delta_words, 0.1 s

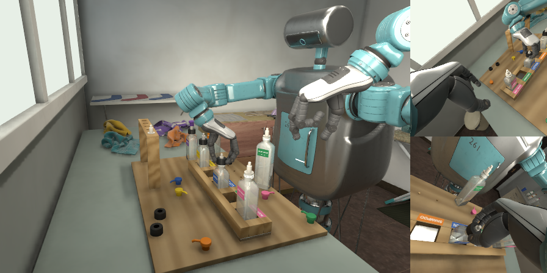R 61 303 781, 0 100 0, 100 0 -9, 25, tips 15 23 124, 24 64 126, 6 63 125. L 212 135 495, -1 98 21, 100 0 3, 25, tips 15 -19 124, 15 -74 125, 7 -44 74. Base. Camera 447, 0 28 96, 100 -2 0

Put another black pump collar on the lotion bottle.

R down 5 tipaway 0 close 15t502521495i498488496m500492497 L right 0 close 1t500500500i500500500m500500499 B500500500
